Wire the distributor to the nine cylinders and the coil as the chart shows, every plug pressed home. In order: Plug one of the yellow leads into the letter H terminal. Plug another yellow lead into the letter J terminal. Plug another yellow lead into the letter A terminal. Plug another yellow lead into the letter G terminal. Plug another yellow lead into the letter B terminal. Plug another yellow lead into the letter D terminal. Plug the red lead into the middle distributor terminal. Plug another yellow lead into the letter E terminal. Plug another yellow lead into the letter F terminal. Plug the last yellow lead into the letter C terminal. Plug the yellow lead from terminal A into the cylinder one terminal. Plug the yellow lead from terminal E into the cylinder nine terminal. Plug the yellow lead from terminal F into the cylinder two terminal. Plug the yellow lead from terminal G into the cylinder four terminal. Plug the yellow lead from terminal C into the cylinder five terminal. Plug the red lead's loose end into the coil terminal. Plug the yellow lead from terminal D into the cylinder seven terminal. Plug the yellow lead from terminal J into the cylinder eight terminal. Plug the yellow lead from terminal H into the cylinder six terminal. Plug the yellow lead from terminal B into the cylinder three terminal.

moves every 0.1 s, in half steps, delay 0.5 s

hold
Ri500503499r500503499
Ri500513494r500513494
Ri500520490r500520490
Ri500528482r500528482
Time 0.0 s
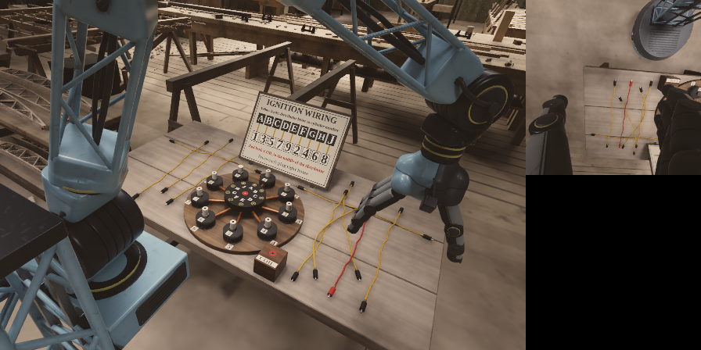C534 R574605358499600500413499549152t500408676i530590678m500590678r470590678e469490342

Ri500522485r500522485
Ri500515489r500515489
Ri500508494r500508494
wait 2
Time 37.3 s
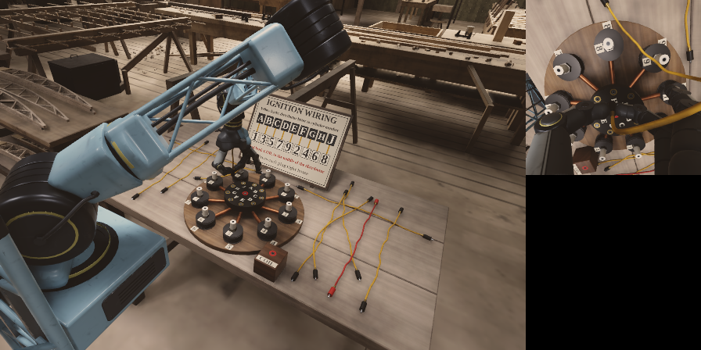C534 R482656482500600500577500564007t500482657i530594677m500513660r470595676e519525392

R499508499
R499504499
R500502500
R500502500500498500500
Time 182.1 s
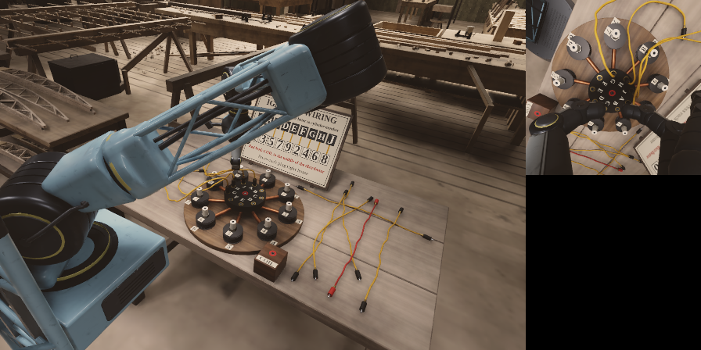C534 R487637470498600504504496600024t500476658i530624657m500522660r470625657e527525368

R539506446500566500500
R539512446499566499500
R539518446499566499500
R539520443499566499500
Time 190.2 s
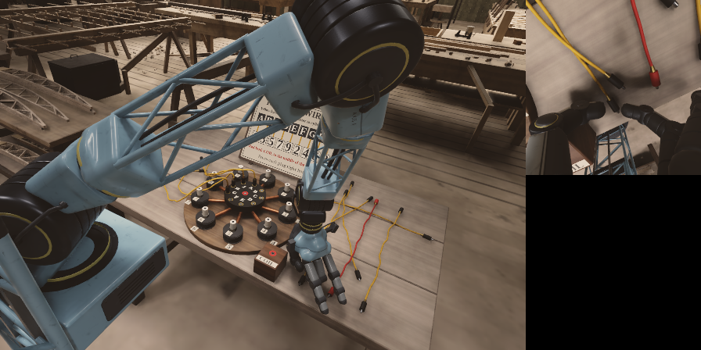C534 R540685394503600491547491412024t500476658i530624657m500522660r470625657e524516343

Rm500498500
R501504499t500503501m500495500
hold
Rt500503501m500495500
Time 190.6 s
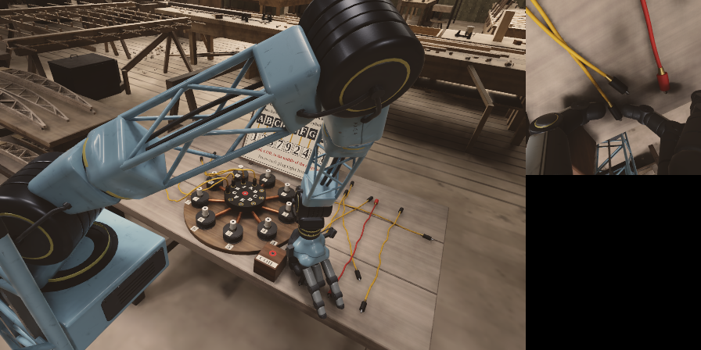C534 R540690395503600492547491412023t500476657i530624657m500522660r470625657e527520345

Rt500503501m500495500
Rm500495500
Rt500498501m500499500
Rt500504498i500497503m500490494r500497503
R500502497t500510495i500493506m500481488r500493506
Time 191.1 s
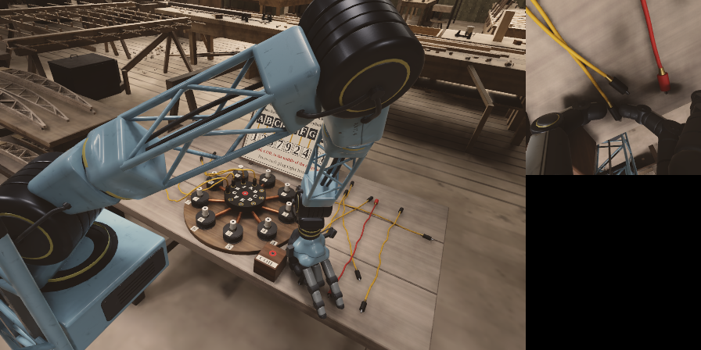C534 R540690395503600492547491412017t500478657i530624657m500518660r470625657e527520345

R499496499t500515492m500475483
R500488500i500492506m500479486r500492506
R500472503t500516492i500492506m500478486r500492506
R499460504i500492506r500492506
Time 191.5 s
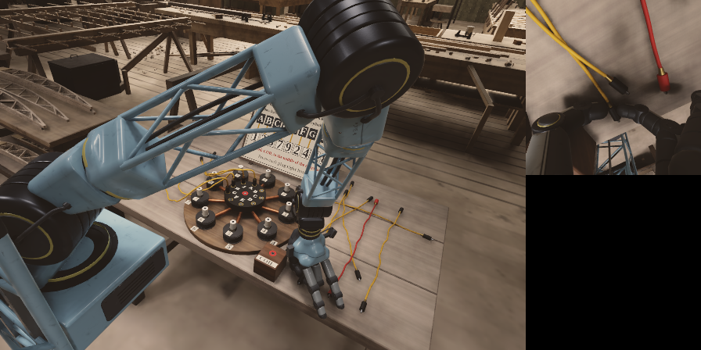C534 R540690395503600492547491412013t500479657i530624657m500516661r470625657e527520345

R497448506i500492505m500477486r500492505
R497440511i500492505m500476485r500492505
R497428523i500492505r500492505
R494420534503498497500t500515491i500492505r500492505
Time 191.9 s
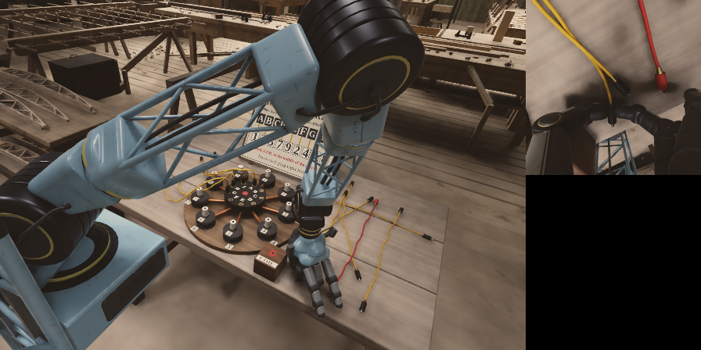C534 R540689394503600491547491412006t500482656i530616664m500511658r470616664e526519345

R489408544504492493500i500492504r500493504
R488400551509488489500
R490398554510484485500
R496400551515482480500i500496501r500498501
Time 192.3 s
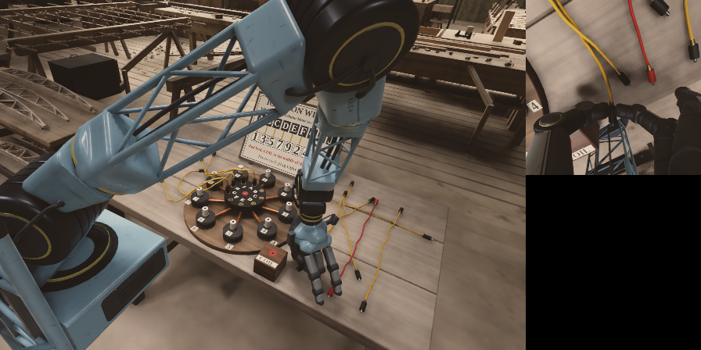C534 R540677396504600492547491412006t500483656i530607670m500511659r470607670e521512343

R502404545519478479500
R508404543520476478500
R513406540523476478500
R515410538524474476500
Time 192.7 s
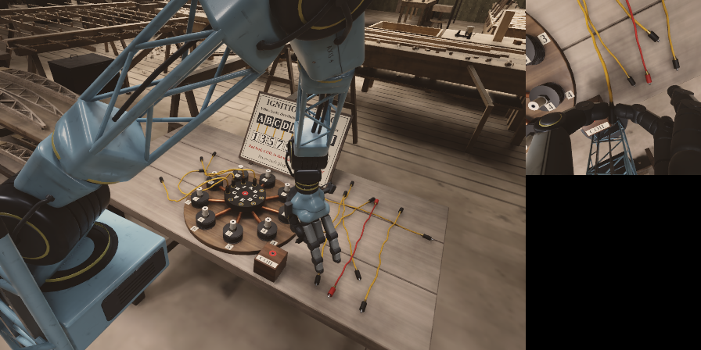C534 R538657406511599497552491415006t500483657i530598675m500511659r470599675e510498342

R518410536527474476500
R516416534529474478500
R512440524523480483500
R507466513514488492500
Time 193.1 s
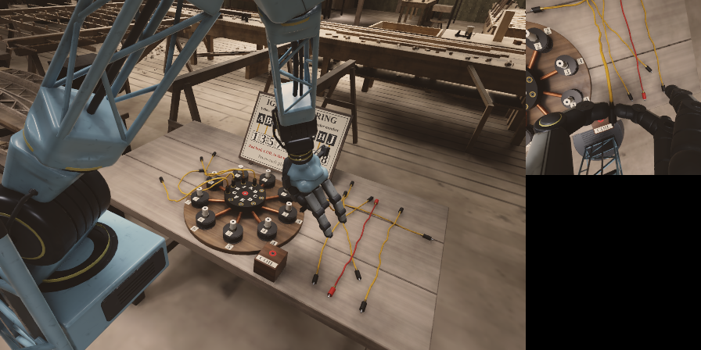C534 R539636417526596512564492424006t500483657i530594676m500511659r470598675e492483341

R505480509510494496500
R506480506509494495500
R501482507507492496500e465484530
R500482508507494496500e461484540
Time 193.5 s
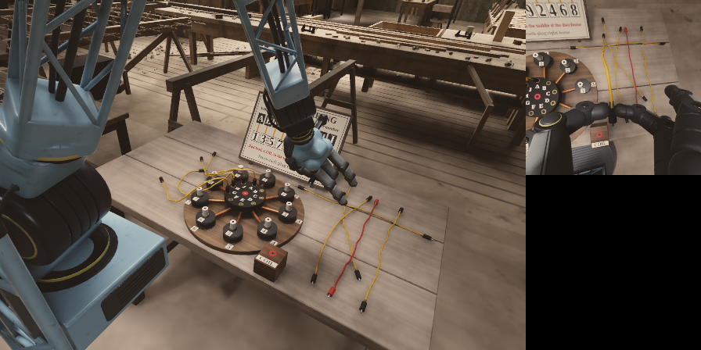C534 R543617425537586535576493435006t500483657i530594676m500511659r470598675e474472338

R505478509509494495500e464486538
R508476509509494495500e473490521
R507470510513492493500e479492509
R508452520521482488500
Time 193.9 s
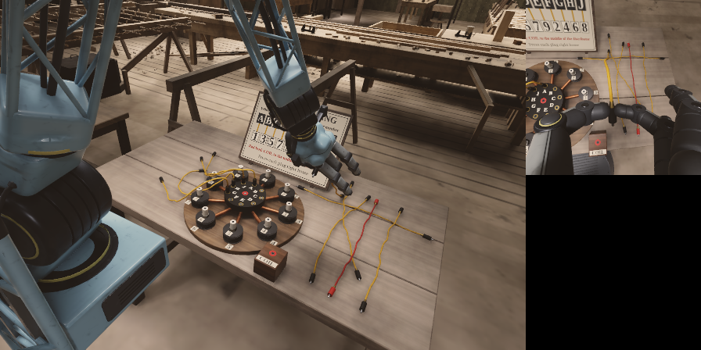C534 R544613427538582543580495440006t500483657i530594676m500511659r470598675e467469340

R508446526529476484500
R501468521533474485500
R494502514533476488500
R487538507534476489500
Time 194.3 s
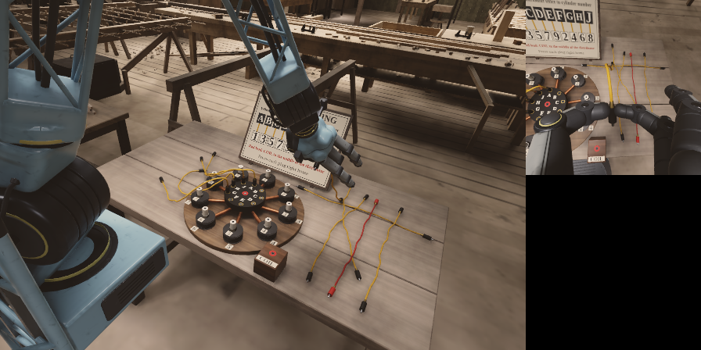C534 R545608429539578550582495443006t500483657i530594676m500511659r470598675e460466347

R479560504534476489500e619552488
R477566500530480491500
R475564500526484495500
R476562498524484496500e612572487
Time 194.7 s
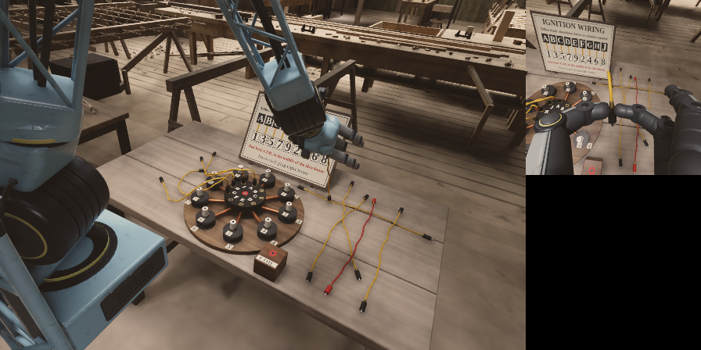C534 R545600434536561570590496457006t500483657i530594676m500511659r470598675e459466346

R476566498523484498500e609578506
R475572500523484498500e606586523
R472572502523484498500e601592536
R470572501521486499500e593594544
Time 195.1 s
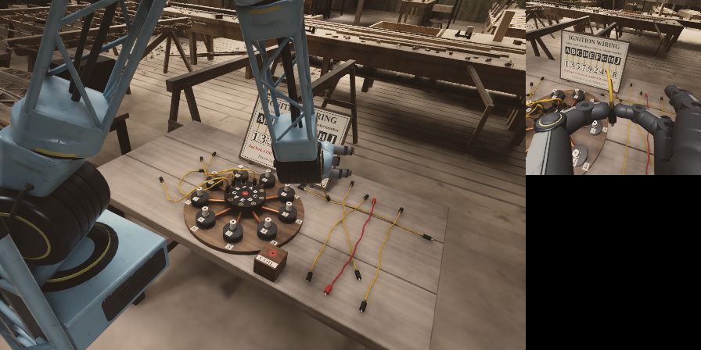C534 R541611435528542586596497471006t500483657i530594676m500511659r470598675e480475343

R470572501518488499500e584596538
R469572499517488500500e579600516
R459566498514490500500
R451558498513492499500
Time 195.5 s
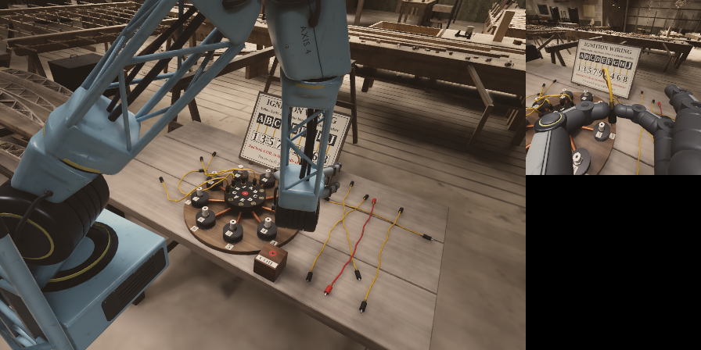C534 R535624435518526595598498482006t500483657i530594676m500511659r470598675e503491344

R448548500508494500500t500516490m500477485r500499500
R455542499504496501500
R468538498503496500500
R480536500r500498501
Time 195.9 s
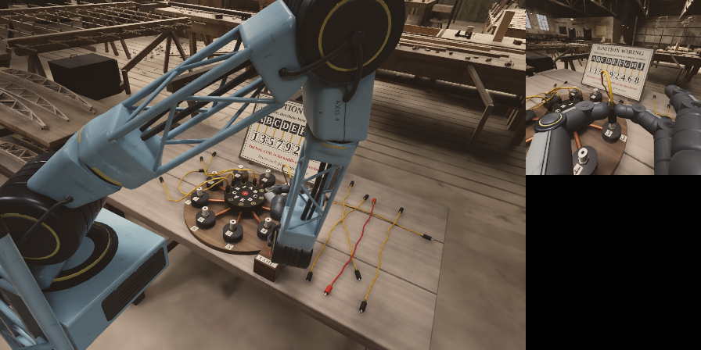C534 R528639435509513599600500491006t500483657i530594676m500511659r470598675e521512351

R490536501
R494534500499500501500
R496528499
R500520500
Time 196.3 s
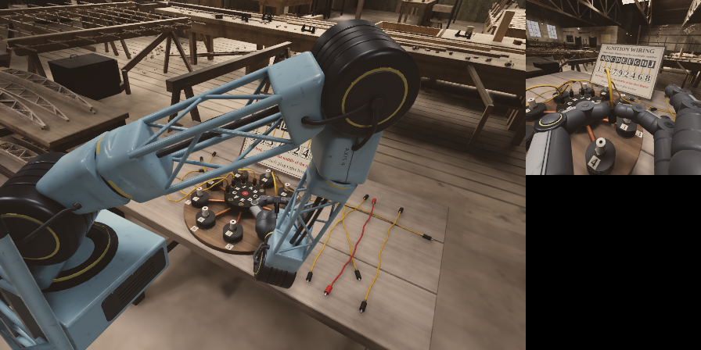C534 R518649435506507600600500494006t500483657i530594676m500512659r470597676e531529351

R500514500
R499508501
R499504501
R500502500
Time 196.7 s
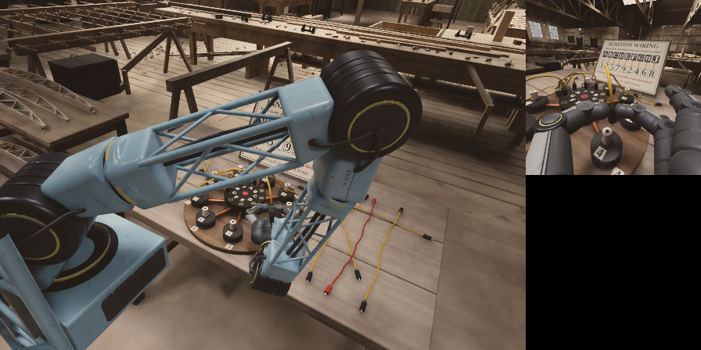C534 R516656435505507600600500495006t500483657i530594676m500512659r470595677e535538352

R500502500
hold
hold
hold
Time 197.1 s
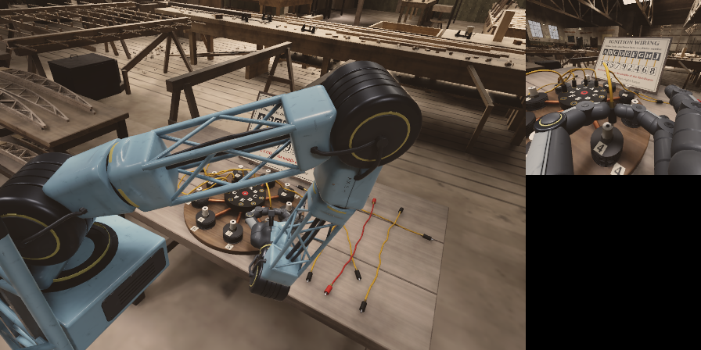C534 R516659435505507600600500495006t500483657i530594676m500512659r470595677e537541352

R494502503504500501500
R490504507506500503500
R491506505506500503500
R494504503504500501500
R497504500
